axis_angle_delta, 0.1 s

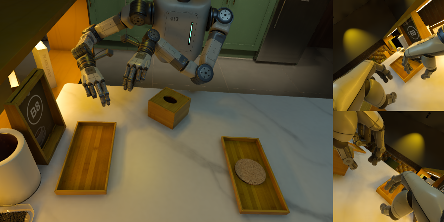R 418 -287 61, 42 30 -86, 80 33 51, 34, tips 15 22 124, 24 71 125, 6 71 125, -10 40 67, -21 39 60. L 382 -195 111, 46 -18 -87, -85 20 -49, 32, tips 15 -23 124, 24 -70 125, 6 -70 125, -10 -41 66, -21 -39 59. Camera 1107 -116 628, -75 7 -65, 2 100 9

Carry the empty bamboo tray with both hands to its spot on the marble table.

right position: 0.3 -0.3 -0.1; rotation: -0.21 -0.66 -0.72 0.3; gripper: 3.4; thumb: 0.0 0.0 0.0; index: 0.0 0.0 0.0; middle: 0.0 0.0 0.0; ring: 0.0 0.0 0.0; little: 0.0 0.0 0.0
left position: 0.5 -0.3 -0.5; rotation: 0.00 0.00 -1.00 0.5; gripper: 3.4; thumb: 0.0 0.0 0.0; index: 0.0 -0.1 0.0; middle: 0.0 -0.2 0.0; little: 0.0 0.0 0.0
